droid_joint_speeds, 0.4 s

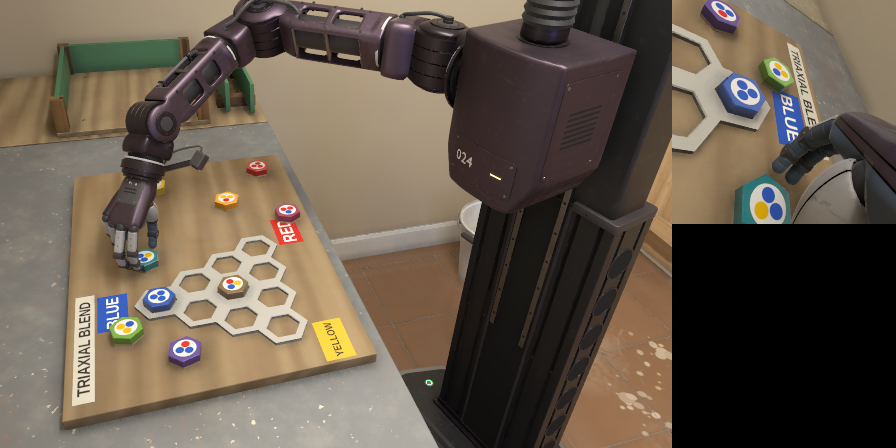R joints 94 61 -115 87 110 -33 -27, 541 -271 43, 1 0 -100, 76 65 0, 45, tips 12 10 105, 20 67 105, 6 68 105, -9 34 55, -18 33 50. Torso joints 608. Base. Camera 722 500 632, -47 -67 -57, -83 55 5

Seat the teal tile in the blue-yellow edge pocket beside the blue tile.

[-0.04, -0.01, 0.01, -0.02, 0.00, 0.02, -0.02, 0.72, 0.000, 0.011, 0.000, 0.000, -0.015, 0.000, 0.000, -0.015, 0.000, 0.000, 0.000, 0.000, 0.000, 0.000, 0.000, 0.000, 0.000, 0.000, 0.000]
